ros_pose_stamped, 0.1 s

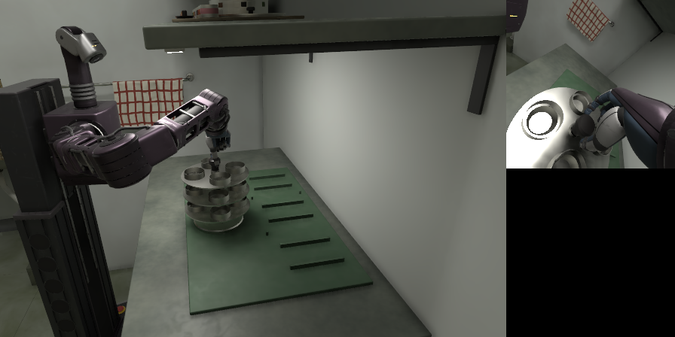R 417 -93 1061, 0 0 -100, 2 100 0, 23, tips 4 14 105, 20 61 106, 6 37 59, -8 34 53, -18 34 47. Base. Camera 499 -1017 1424, 3 92 -39, 100 -4 -3
pose: {position: {x: 0.4169, y: -0.0933, z: 1.0614}, orientation: {x: -0.008, y: -1.000, z: -0.001, w: 0.002}}
gripper: {position: 0.0228}
thumb: {thumb_x: 0.0045, thumb_y: 0.0137, thumb_z: 0.1048}
index: {index_x: 0.0201, index_y: 0.0606, index_z: 0.1059}
middle: {middle_x: 0.0057, middle_y: 0.0375, middle_z: 0.0586}
ring: {ring_x: -0.0084, ring_y: 0.0340, ring_z: 0.0531}
little: {little_x: -0.0182, little_y: 0.0342, little_z: 0.0471}
base: {forward: 0.0000, left: 0.0000, turn_left: 0.000}

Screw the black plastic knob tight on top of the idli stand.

pose: {position: {x: 0.4171, y: -0.0933, z: 1.0614}, orientation: {x: -0.008, y: -1.000, z: -0.001, w: 0.002}}
gripper: {position: 0.0122}
thumb: {thumb_x: -0.0045, thumb_y: 0.0217, thumb_z: 0.1038}
index: {index_x: 0.0281, index_y: 0.0526, index_z: 0.1049}
middle: {middle_x: 0.0057, middle_y: 0.0375, middle_z: 0.0582}
ring: {ring_x: -0.0085, ring_y: 0.0340, ring_z: 0.0533}
little: {little_x: -0.0175, little_y: 0.0342, little_z: 0.0463}
base: {forward: -0.0001, left: -0.0001, turn_left: 0.000}
